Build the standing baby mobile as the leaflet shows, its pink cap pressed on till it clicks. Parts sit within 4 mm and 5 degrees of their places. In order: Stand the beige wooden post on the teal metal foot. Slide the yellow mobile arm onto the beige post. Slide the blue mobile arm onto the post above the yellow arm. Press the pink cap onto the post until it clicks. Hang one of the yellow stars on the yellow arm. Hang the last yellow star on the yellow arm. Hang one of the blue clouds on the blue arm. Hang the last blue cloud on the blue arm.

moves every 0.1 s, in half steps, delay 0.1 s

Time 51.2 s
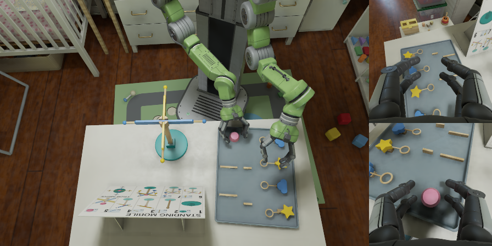C566 R538792362519570432404500473061t518461647i518539647m482538647r482462647e481737467 L565747322476570433406500533042t519529646i518471647m482471646r482528646e562740430

R499502502m500494502r500506502
Rm500492501r500508501
Rm500490500r500510500
Rm500490500r500510500
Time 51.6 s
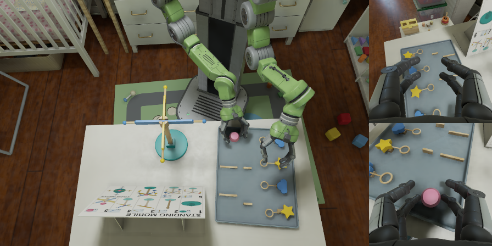C566 R538792362519570432404500473061t518461647i518539647m482529649r482471649e481737467 L565747322476570433406499533042t519529646i518471647m482471646r482528646e562740430

Rm500489499r500511499
Rm500489498
Rm500489498r500511498
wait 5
R499504502
hold
hold
R498476504
R497444505
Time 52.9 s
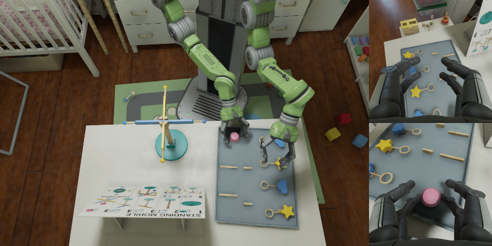C566 R538792362519570431404500473061t518461647i518539647m482528650r482472650e481737467 L565747322476570433406500533042t519529646i518471647m482471646r482528646e562740430

R494418515501508498500
R488410530504518497500
R480406548505522498500
R472404562505522498500
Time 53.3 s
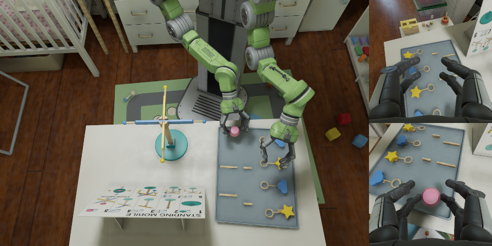C566 R537777365515571431402501479061t518461647i518539647m482528650r482472650e480735469 L565747322476570433406499533042t519529646i518471647m482471646r482528646e562740430

R464406569504522497500
R456408567504520497500
R445410554503518499500
R436410542503518499500
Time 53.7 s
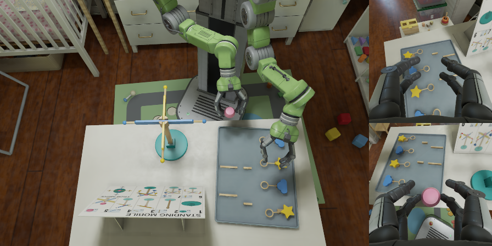C566 R529756379507573432400503494061t518461647i518539647m482528650r482472650e475731477 L565747322476570433406499533042t519529646i518471647m482471646r482528646e562740430

R426412528503518499500
R417414514502516501500
R411418499502514501500
R409422491502512501500
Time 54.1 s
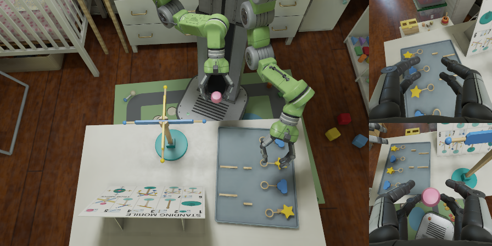C566 R514737385499574433400504506061t518461647i518539647m482528650r482472650e471726481 L565747322476570433406499533042t519529646i518471647m482471646r482528646e562740430

R408426481502514501500
R406434471501514503500
R407440458499514502500
R406452446498514504500
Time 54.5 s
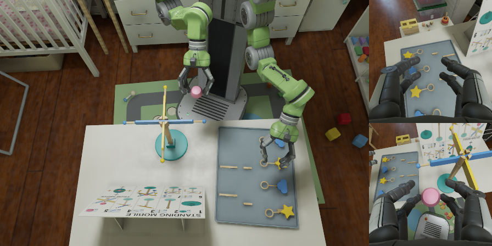C566 R494721381493575434401504515061t518461647i518539647m482528650r482472650e471721478 L565747322476570433406500533042t519529646i518471647m482471646r482528646e562740430

R412466431496514503500e504484438
R421480420495514504500e502488430
R427496417494518506500e501494432
R436510421493518508500
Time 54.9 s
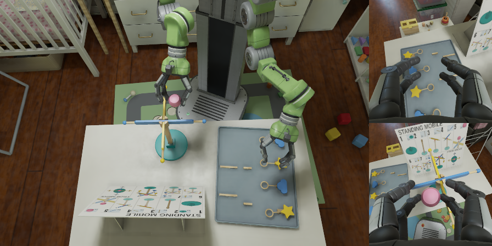C566 R475713366485574434403503524061t518461647i518539647m482528650r482472650e472717465 L565747322476570433406500533042t519529646i518471647m482471646r482528646e562740430

R459530450494512506500
R483540481495506504500
R496530498
hold
